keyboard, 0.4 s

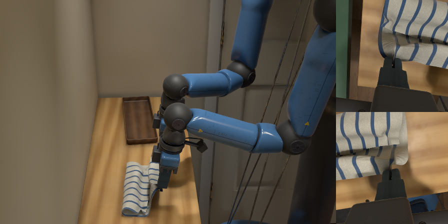R -10 878 1231, -17 99 -1, -2 0 100, 2. L -7 877 1061, -17 99 0, -2 0 100, 2. Base. Camera 978, 0 52 86, 100 -1 0

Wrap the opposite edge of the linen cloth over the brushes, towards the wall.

R> a62 r14 s1 j2 x2 L> a64 r14 s1 j2 x2
